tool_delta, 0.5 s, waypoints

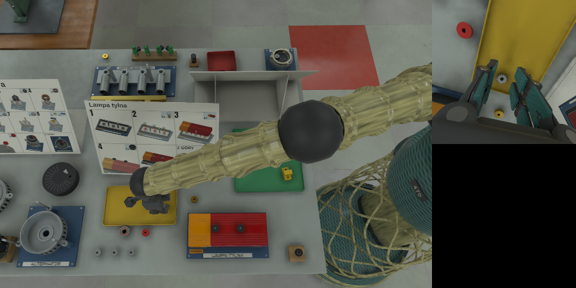R -194 1092 273, 0 100 0, -6 0 100, 32. Base. Camera 1146, 0 91 41, 100 0 0

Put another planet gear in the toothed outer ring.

R500501525500501499500 B500500500
